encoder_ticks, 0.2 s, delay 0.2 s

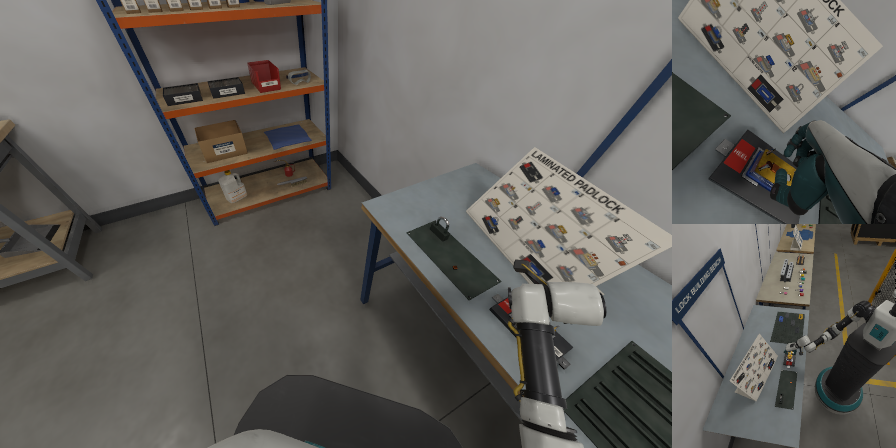R joints 9 19 98 -8 -81 47, 467 -411 66, 0 0 -100, 69 -72 0, 10, tips 18 29 107, 18 64 108, 6 44 70, -10 40 62, -21 39 56. Torso joints 441. Base. Camera 69 17 691, 66 18 -73, 26 -96 0
2153,2267,3159,1958,1127,2582,10,18,29,107,18,64,108,6,44,70,-10,40,62,-21,39,56,441,0,0,2048

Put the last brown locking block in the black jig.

2192,2217,3162,1948,1144,2445,9,18,29,106,17,63,108,6,44,75,-10,40,65,-21,39,59,441,0,0,2048
